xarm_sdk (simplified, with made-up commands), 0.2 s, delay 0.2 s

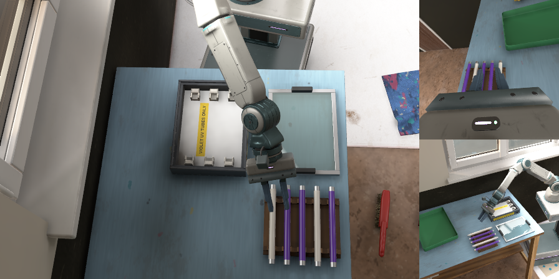R 781 275 166, 69 38 -62, 36 -92 -16, 27. Camera 1109 309 1381, -34 -18 -92, -28 95 -9
arm.set_servo_cartesian([780.8, 274.6, 166.4, -165.6, -50.3, 10.2])
arm.set_gripper_position(207)

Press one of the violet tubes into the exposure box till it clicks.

arm.set_servo_cartesian([791.9, 295.3, 93.3, -168.6, -40.0, 5.5])
